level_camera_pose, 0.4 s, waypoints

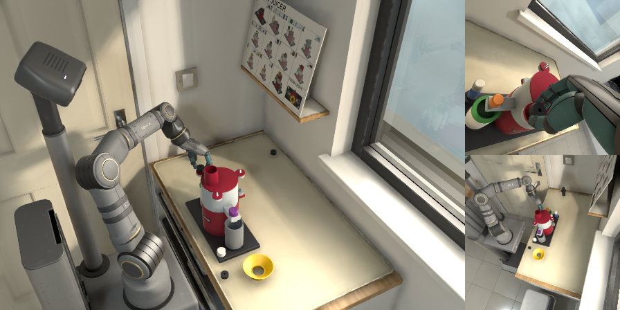R -109 940 1127, 0 100 0, 95 0 -30, 19, tips 12 25 104, 18 56 105, 3 56 105. Base. Camera 1177, 0 62 78, 100 0 0
R473735532500600500595500470019t500500500i500500500m500500500 B500500500

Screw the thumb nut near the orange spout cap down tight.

R473735532500600500598500481019t500499500i500501500m500501500
